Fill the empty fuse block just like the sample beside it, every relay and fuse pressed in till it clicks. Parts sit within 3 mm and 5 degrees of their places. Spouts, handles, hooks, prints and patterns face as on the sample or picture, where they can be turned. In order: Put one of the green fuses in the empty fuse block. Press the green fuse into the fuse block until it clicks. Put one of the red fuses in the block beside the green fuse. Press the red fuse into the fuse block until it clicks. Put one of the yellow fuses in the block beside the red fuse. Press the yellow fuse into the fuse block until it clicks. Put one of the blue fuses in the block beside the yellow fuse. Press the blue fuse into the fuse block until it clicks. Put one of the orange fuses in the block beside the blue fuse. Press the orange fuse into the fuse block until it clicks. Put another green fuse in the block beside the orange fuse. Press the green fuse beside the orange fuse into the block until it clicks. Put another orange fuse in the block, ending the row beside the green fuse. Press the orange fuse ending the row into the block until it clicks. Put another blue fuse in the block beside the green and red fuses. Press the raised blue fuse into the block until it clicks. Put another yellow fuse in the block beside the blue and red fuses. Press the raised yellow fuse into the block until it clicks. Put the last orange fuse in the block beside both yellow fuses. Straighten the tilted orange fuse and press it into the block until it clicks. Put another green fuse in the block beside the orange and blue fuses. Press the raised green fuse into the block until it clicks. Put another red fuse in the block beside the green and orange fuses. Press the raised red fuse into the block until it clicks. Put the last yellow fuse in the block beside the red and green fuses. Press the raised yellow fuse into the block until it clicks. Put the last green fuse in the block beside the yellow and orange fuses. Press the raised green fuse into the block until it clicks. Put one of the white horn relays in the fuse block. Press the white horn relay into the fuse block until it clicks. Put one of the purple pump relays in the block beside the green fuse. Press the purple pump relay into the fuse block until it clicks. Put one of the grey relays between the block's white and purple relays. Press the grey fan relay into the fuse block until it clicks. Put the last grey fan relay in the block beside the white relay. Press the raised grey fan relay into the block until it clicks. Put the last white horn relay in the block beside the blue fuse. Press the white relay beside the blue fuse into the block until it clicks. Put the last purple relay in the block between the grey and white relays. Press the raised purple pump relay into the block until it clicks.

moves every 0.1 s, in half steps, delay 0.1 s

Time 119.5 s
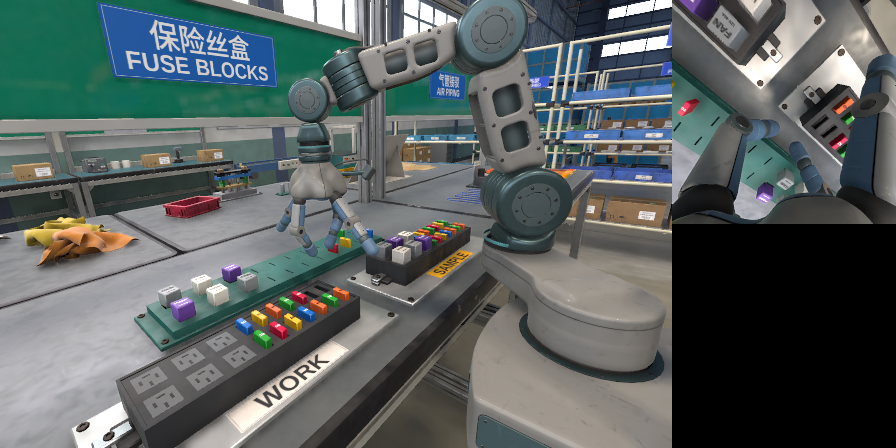C517 R490555399502600498431500427025t500479657i624500638m500523658r376500638e557470388

R528500610499502497500
R528502610499500497500
R526502609499500497500e493522544
R526504609499500497500
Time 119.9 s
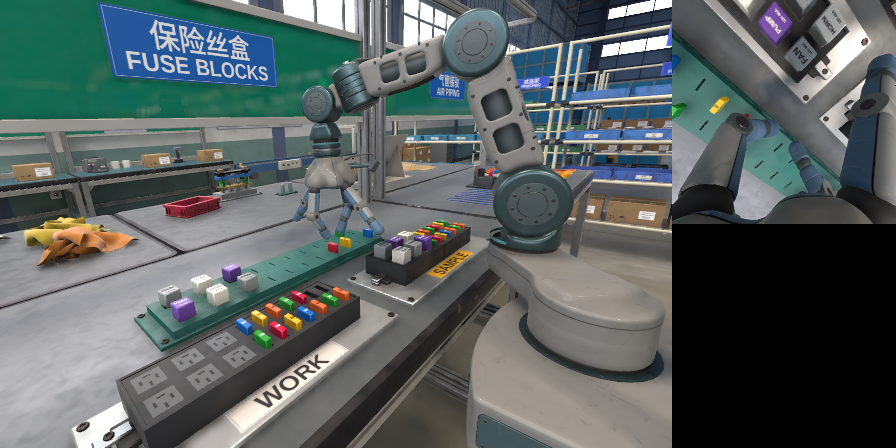C517 R496555422504600495431499428024t500479657i624500638m500522658r376500638e557472396

R525516601499500497500
R519532583
R513544558501500498500
R506546530
